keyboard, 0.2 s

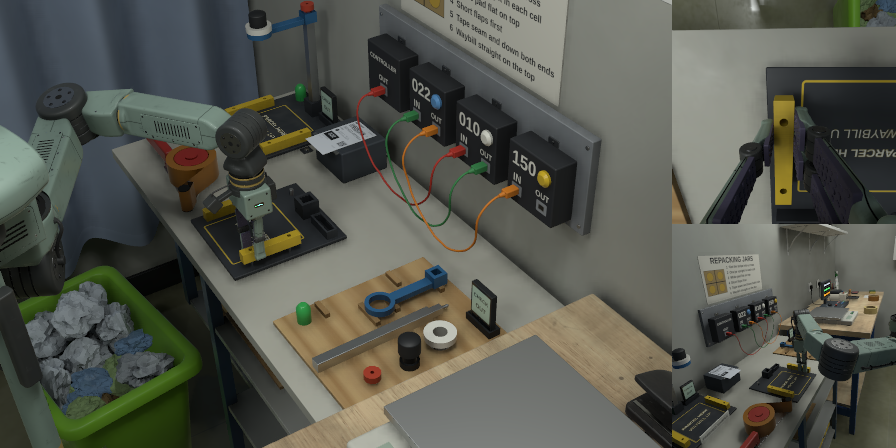R -211 1116 1446, 0 100 0, -48 0 88, 17. Camera 1165, -3 60 80, 100 6 0

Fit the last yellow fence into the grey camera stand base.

> f5 x5
